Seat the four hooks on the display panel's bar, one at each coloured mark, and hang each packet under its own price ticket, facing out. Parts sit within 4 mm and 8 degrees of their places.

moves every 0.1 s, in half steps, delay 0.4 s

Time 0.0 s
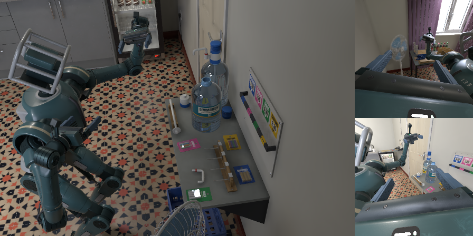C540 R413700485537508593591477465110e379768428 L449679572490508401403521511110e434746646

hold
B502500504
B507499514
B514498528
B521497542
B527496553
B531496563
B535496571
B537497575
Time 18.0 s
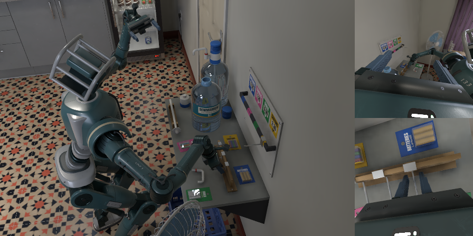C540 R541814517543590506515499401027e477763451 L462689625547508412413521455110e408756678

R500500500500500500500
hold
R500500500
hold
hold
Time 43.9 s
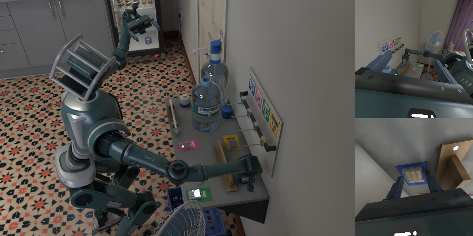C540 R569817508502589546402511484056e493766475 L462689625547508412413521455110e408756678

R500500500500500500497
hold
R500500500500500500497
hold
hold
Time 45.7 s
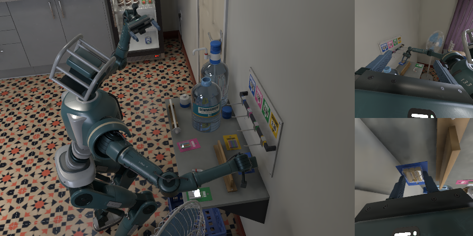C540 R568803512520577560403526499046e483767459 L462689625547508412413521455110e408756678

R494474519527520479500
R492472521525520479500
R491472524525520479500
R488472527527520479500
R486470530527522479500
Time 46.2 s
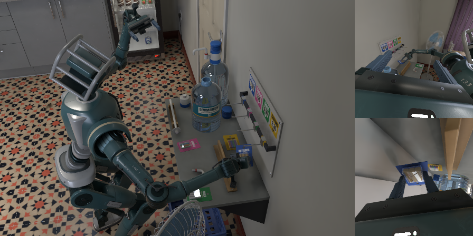C540 R566797517544555571412542523046e472767447 L462689625547508412413521455110e408756678

R483470533527522479500
R481466538527520479500
R478468541528520483500
R475468546529522484500
R472470549529522484500
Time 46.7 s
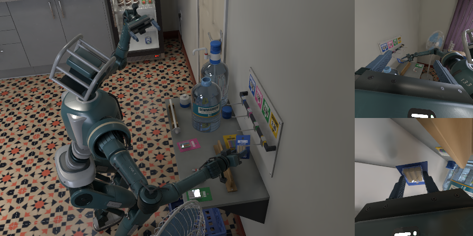C540 R563790523565527571427548549046e466764442 L462689625547508412413521455110e408756678

R469470548529522486500
R469470548530522488500
R471472545530522488500e523560545
R472472545528524489500
R476470543527524487500
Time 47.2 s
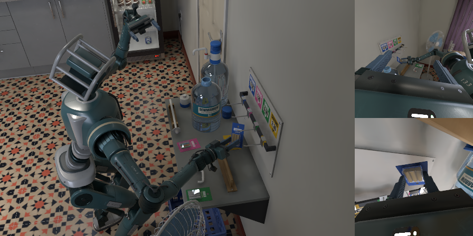C540 R557782534581499559447543573046e468767445 L462689625547508412413521455110e408756678

R478470541526524483500
R479470540525522481500
R479472540525522479500
R482474542525520479500
R485478538523518480500
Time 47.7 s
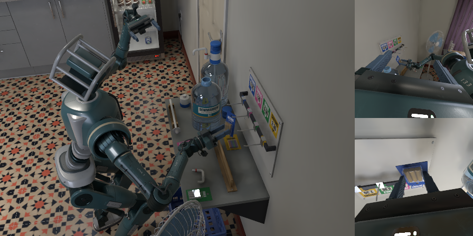C540 R549774547590475535471524593046e474784458 L462689625547508412413521455110e408756678

R487482532517514482500
R490488522513508487500
R495494512506504494500
hold
hold
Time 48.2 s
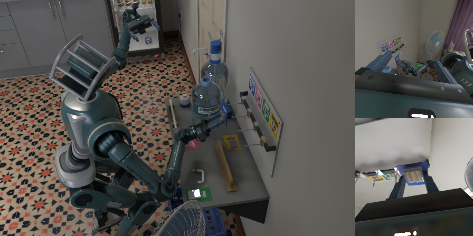C540 R544767556589456511491506599046e477800481 L462689625547508412413521455110e408756678

hold
hold
R506500498502500499500
R514502498502502499500
R521502500e508492506
R523504501e510490505
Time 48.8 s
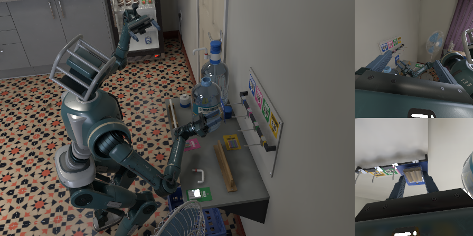C540 R543765560586448502497499600046e477803488 L462689625547508412413521455110e408756678

R524504503
R527508504
R531504505
R535504505
R535504505
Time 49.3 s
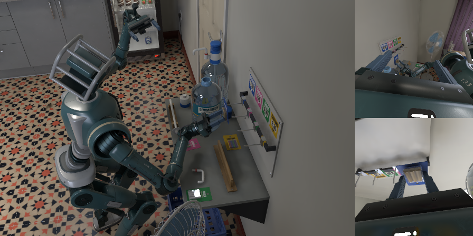C540 R547766560585448501498498600046e478802489 L462689625547508412413521455110e408756678

R531504505
R520502502
R509502501
hold
hold
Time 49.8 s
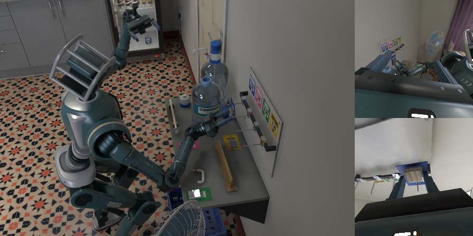C540 R555767561585448501498498600046e480800492 L462689625547508412413521455110e408756678

R500500500
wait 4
R500500500500500500510
hold
hold
hold
R487500498
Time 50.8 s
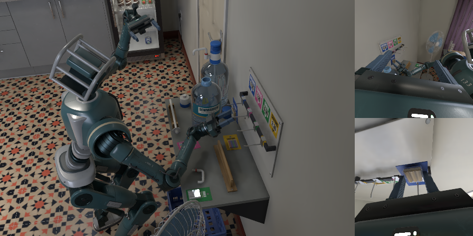C540 R558768562585448501498498600046e481800493 L462689625547508412413521455110e408756678

R465500495
R445506486500500506500
R436512477501500515500e476512459
R452520469499500523500e480506456
R483528468498500532500
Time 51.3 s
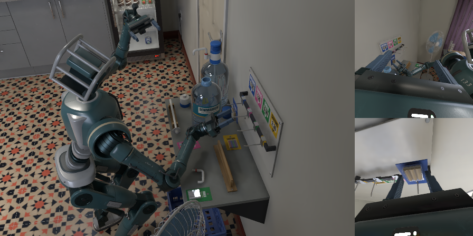C540 R556768561585448501498498600056e481800493 L462689625547508412413521455110e408756678

R507532470497500537503
R515534474497500537500
R516534478499498536500
R515534481499498536500
R512534484498500539500
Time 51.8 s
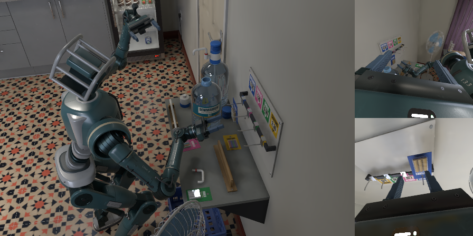C540 R545772555594466502498499600056e476803483 L462689625547508412413521455110e408756678

R510534486498500539500e510486492
R510534491497498537503
R509534495497498537500
R508532498498498539500
R506532500498500539500
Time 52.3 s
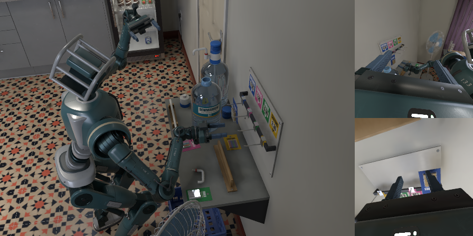C540 R549781550600496503497500600059e475801478 L462689625547508412413521455110e408756678

R506534504498500539500
R504534507500498538500
R503532510499498536503
R502532512497498537500
R501532516498498539500e523488531
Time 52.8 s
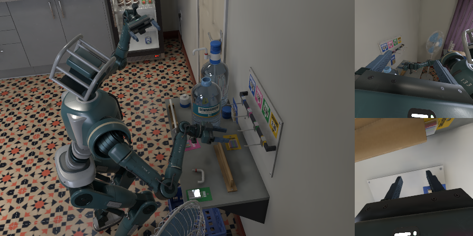C540 R551790548594533504495501600062e478798479 L462689625547508412413521455110e408756678

R500532519498498539500e522486535
R499532523497498537500e519488540
R498530526497498537500
R497530528499498536503
R495528531499498536500
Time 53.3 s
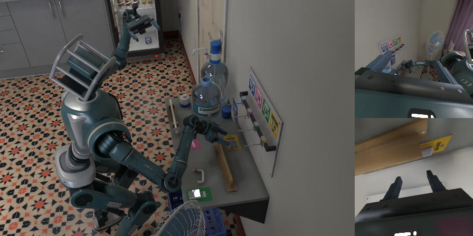C540 R552798551580560505493501600065e482796486 L462689625547508412413521455110e408756678

R497524528499498530500
R497516522499498523500
R498510513499500515500
hold
hold
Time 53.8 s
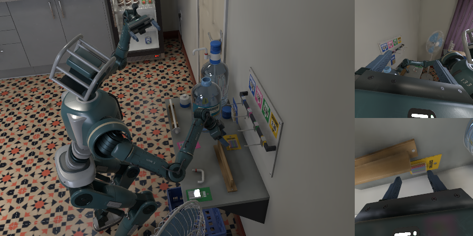C540 R551807559552585505491500600068e487793498 L462689625547508412413521455110e408756678

R500500500
hold
hold
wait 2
R515514501
R528528503
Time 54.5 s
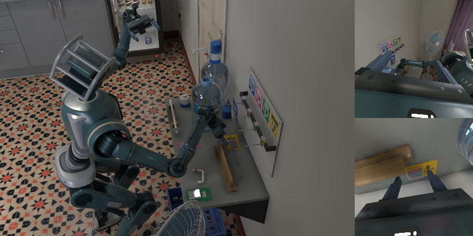C540 R551809562545589504491500600068e489791504 L462689625547508412413521455110e408756678

R537534505500498500500
R537534505
R533528504
R524522503
R513512500
hold
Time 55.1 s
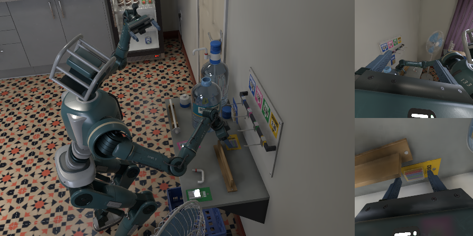C540 R557815562544589504490500599068e489791505 L462689625547508412413521455110e408756678

hold
R500498500500500500497
hold
R500500500
R500500500500500500497
hold
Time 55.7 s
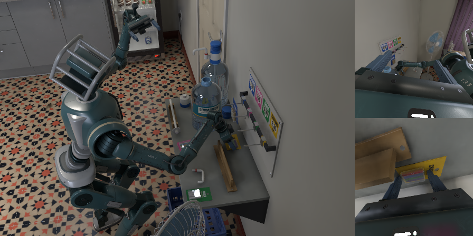C540 R561819563545589504490500599068e489791507 L462689625547508412413521455110e408756678

R500500500500500500497
hold
R500500500500500500497
hold
R500500500500500500497
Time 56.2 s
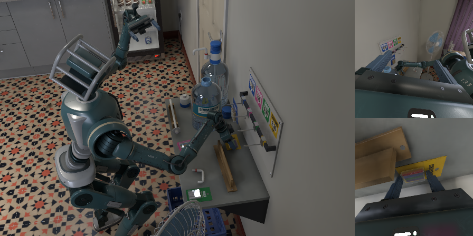C540 R561818563545589504490500599062e489791507 L462689625547508412413521455110e408756678

hold
hold
R500500500500500500497
hold
hold
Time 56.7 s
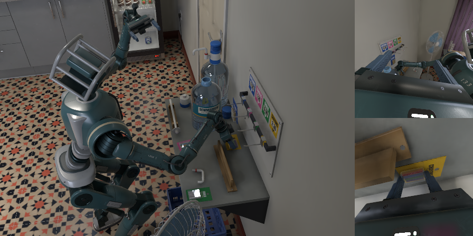C540 R561818563545589504490500599055e489791507 L462689625547508412413521455110e408756678

R500474500
R499448498501502497500
R501444485504510492500
R505460469506522487500
R505480458510530484500
R505494456511532482500
R504502454510532480500
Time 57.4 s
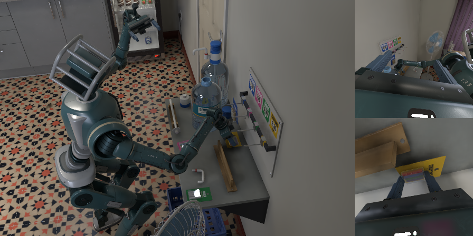C540 R561812562546589505491500600054e490789507 L462689625547508412413521455110e408756678

R504498454512530479500
R504496454514530479500
R502494453516530478500e481520462
R502492453516530478500
R500488456516528478500
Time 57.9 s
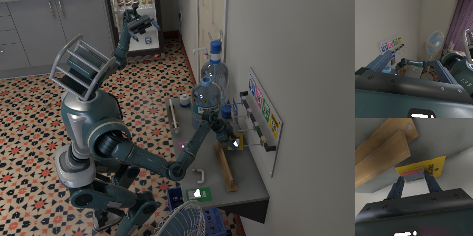C540 R562808551560580498517490598054e487793500 L462689625547508412413521455110e408756678

R500484456517526475500
R500484456517526475500
R500482454519526475500
R498480454519524475500
R496476455519522475500
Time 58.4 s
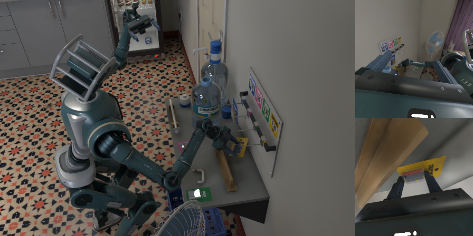C540 R562805539573567491538470588054e482799491 L462689625547508412413521455110e408756678

R496474455521522474500
R496472455521520474500
R496472455521520474500
R494468456523518474500e475508474
R492466456525518473500
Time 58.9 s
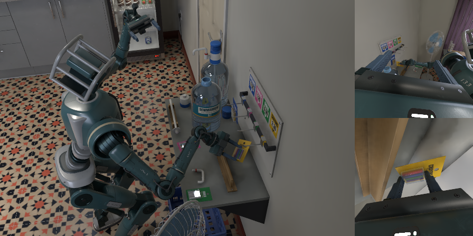C540 R562800528583553484546449572054e475803484 L462689625547508412413521455110e408756678

R492464456524516471500
R492464456522514472500
R490462457522514472500
R488460458524512471500
R488458458524510471500e474508485
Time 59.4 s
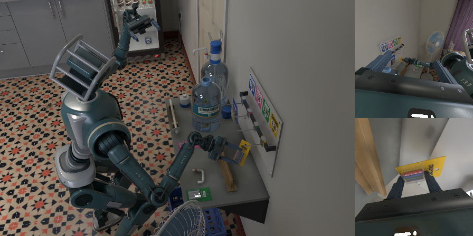C540 R560791515591534478540422548054e468807478 L462689625547508412413521455110e408756678

R488454456524510471500e477506487
R486452458524510471500e478508490
R485454459526508469500
R485452459524506469500
R485454461522504472500
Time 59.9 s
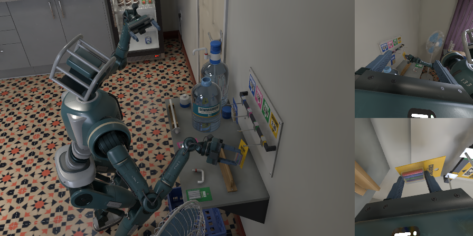C540 R558780504595514473522406526054e461810474 L462689625547508412413521455110e408756678

R488460468518504477500
R491472480513502483500
R494486489e497500497
R499496496
hold
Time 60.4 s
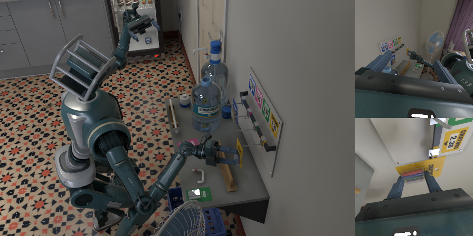C540 R554769494595497469498400506054e454813472 L462689625547508412413521455110e408756678

hold
hold
R511500503
R520500504500502500500
R525502505
R522502503
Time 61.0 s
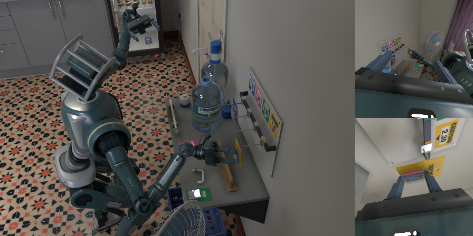C540 R553765491594492468491400500054e453813472 L462689625547508412413521455110e408756678

R524504503
R527506504e516494503
R531506505e518492505
R535504505e522492510
R535504505
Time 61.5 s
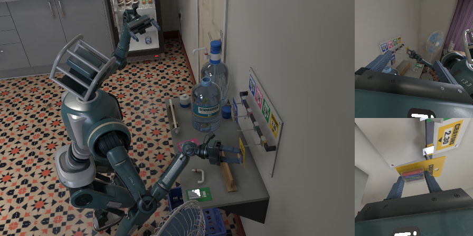C540 R557765492594492467491400500054e456813475 L462689625547508412413521455110e408756678

R531504505
R520502504
R509504503
hold
hold
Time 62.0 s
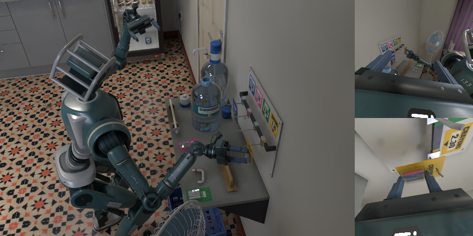C540 R566767493594492467491400500054e462811477 L462689625547508412413521455110e408756678

hold
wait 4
R500500500500500500510
hold
hold
hold
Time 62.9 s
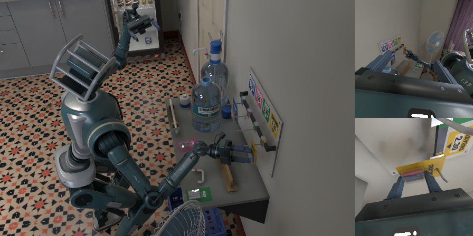C540 R569767493594492467491400500053e463811479 L462689625547508412413521455110e408756678

R487500498
R462500493
R437504487497500505500e457508465
R421510477492500513500e447502446
R428516471486498521500e451492440
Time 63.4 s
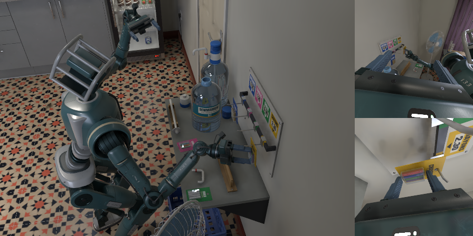C540 R569767493594492467491400500063e463811479 L462689625547508412413521455110e408756678

R450520470480498528500e469482443
R470522472479498532500e483472447
R476524472477496533500e488468449
R477524474477494533500e488466449
R476524476479494532500e489466453
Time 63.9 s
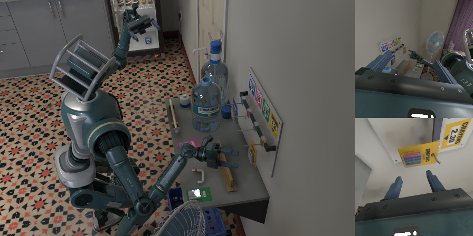C540 R553769489595498468499400505063e452812469 L462689625547508412413521455110e408756678

R476522478479494532500e488466458
R475524481479492532500e487466460
R475524481478490530500
R474524483478488530500
R474522485480486530500
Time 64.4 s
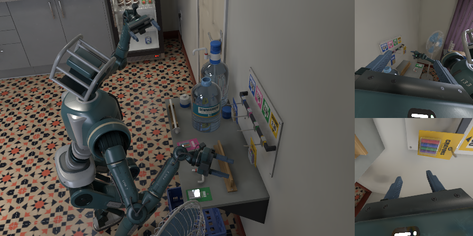C540 R547775483594517470525406524063e448804455 L462689625547508412413521455110e408756678

R475522487481486531500
R473524488481484531500
R472524490480482530500
R472522490482482529500e487474479
R473522494482482529500
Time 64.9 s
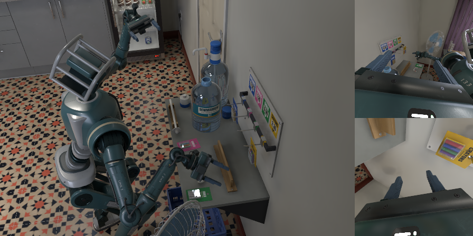C540 R539781478588539474547425547063e444796446 L462689625547508412413521455110e408756678

R471522495482480529497
R470522497484478528500
R470522499486478528500
R471522501486478528500
R469522502486476528500
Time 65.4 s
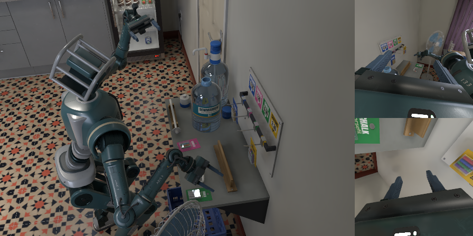C540 R532787476579558479555450566063e441789441 L462689625547508412413521455110e408756678

R469522502488474527500
R468522504488474527500
R468522506490474526500
R468522510489472525500
R468520510491472524500
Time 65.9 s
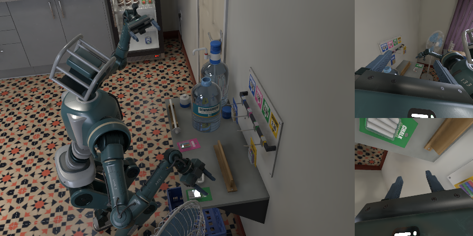C540 R524793476566574484549474583060e439786438 L462689625547508412413521455110e408756678

R466520513492470526500e501482491
R466520513493470525500e501482491
R467520515495470523500
R467520515497470522500
R466518517497470524500
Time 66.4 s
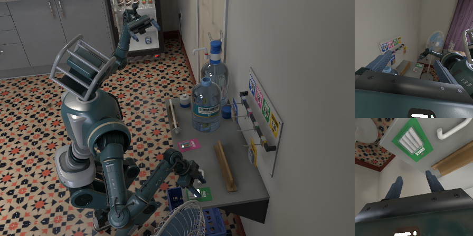C540 R515799478550586491530493595060e438783437 L462689625547508412413521455110e408756678

R466518519497470522500
R472516517498472520500
R479512513501480515500
R486506509501488508500
R493504504
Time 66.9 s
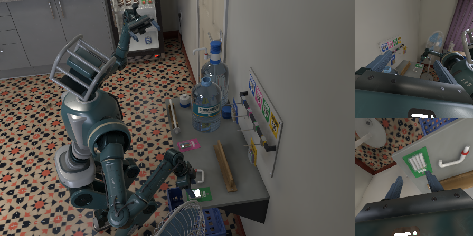C540 R507804481533594497506501600060e438780435 L462689625547508412413521455110e408756678

hold
hold
hold
hold
hold
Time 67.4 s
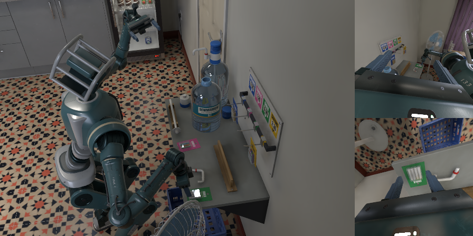C540 R501807484520598501487501599060e439779435 L462689625547508412413521455110e408756678

hold
R509516501
R520532502
R526542502
R526542502
R520536504
R515528501
R508514499
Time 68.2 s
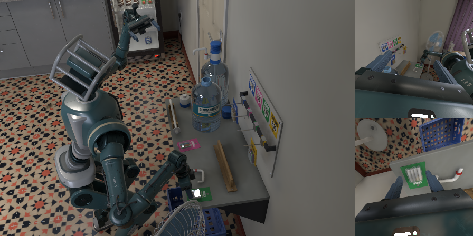C540 R504811485520598501487501599060e440778435 L462689625547508412413521455110e408756678

R503504501
hold
R500500500500500500497
hold
R500500500500500500497
